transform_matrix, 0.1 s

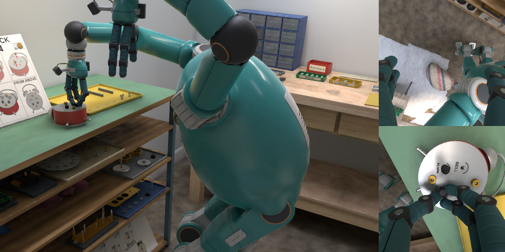R 517 -66 77, 0 0 -100, 80 -60 0, 1, tips 0 -10 145, 12 12 147, -12 4 145. L 249 362 328, 0 0 -100, 0 -100 0, 126, tips 0 75 145, 12 -74 147, -12 -74 147. Base. Camera 14 1334 559, 8 -93 -36, -99 -11 6
right matrix: 0.604 0.797 0.001 0.517 0.797 -0.604 -0.004 -0.066 -0.003 0.004 -1.000 0.077; gripper: 0.001; thumb: 0.000 -0.010 0.145; index: 0.012 0.012 0.147; middle: -0.012 0.004 0.145
left matrix: 1.000 0.000 0.000 0.249 0.000 -1.000 0.000 0.362 0.000 0.000 -1.000 0.328; gripper: 0.126; thumb: 0.000 0.075 0.145; index: 0.012 -0.074 0.147; middle: -0.012 -0.074 0.147
base: 0.000 0.000 0.000

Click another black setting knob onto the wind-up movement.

right matrix: 0.604 0.797 0.001 0.517 0.797 -0.604 -0.005 -0.066 -0.003 0.004 -1.000 0.078; gripper: 0.000; thumb: 0.000 -0.002 0.142; index: 0.012 0.001 0.143; middle: -0.012 0.001 0.144
left matrix: 1.000 -0.001 0.000 0.248 -0.001 -1.000 0.000 0.362 0.000 0.000 -1.000 0.328
